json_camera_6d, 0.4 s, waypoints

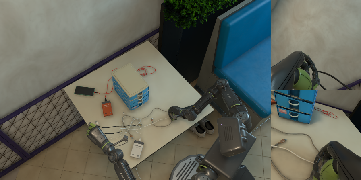R 245 193 1984, -31 58 75, -35 -80 48, 0, tips 18 38 106, 19 50 107, 7 45 63, -10 43 56, -22 41 51. L -244 209 1538, -56 -20 80, 42 77 49, 0, tips 18 -45 106, 18 -59 108, 7 -45 63, -10 -43 56, -22 -42 51. Base. Camera 1812, -2 -50 -86
{"right": {"position": [0.245, 0.193, 1.984], "rotation": [-0.884, 0.114, -0.453, -0.350, -0.804, 0.481], "gripper": 0.000, "thumb": [0.018, 0.038, 0.106], "index": [0.019, 0.050, 0.107], "middle": [0.007, 0.045, 0.063], "ring": [-0.010, 0.043, 0.056], "little": [-0.022, 0.041, 0.051]}, "left": {"position": [-0.244, 0.209, 1.538], "rotation": [0.712, -0.609, 0.350, 0.418, 0.768, 0.485], "gripper": 0.000, "thumb": [0.018, -0.045, 0.106], "index": [0.018, -0.059, 0.108], "middle": [0.007, -0.045, 0.063], "ring": [-0.010, -0.043, 0.056], "little": [-0.022, -0.042, 0.051]}, "base": [0.000, 0.000, 0.000]}

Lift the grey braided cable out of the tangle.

{"right": {"position": [0.244, 0.193, 1.983], "rotation": [-0.884, 0.113, -0.453, -0.350, -0.803, 0.482], "gripper": 0.010, "thumb": [0.017, 0.028, 0.107], "index": [0.017, 0.067, 0.107], "middle": [0.007, 0.043, 0.071], "ring": [-0.010, 0.040, 0.062], "little": [-0.022, 0.039, 0.056]}, "left": {"position": [-0.244, 0.209, 1.538], "rotation": [0.713, -0.607, 0.350, 0.417, 0.769, 0.484], "gripper": 0.000, "thumb": [0.019, -0.055, 0.100], "index": [0.020, -0.049, 0.103], "middle": [0.007, -0.045, 0.063], "ring": [-0.010, -0.043, 0.056], "little": [-0.021, -0.042, 0.051]}, "base": [0.000, 0.000, 0.000]}
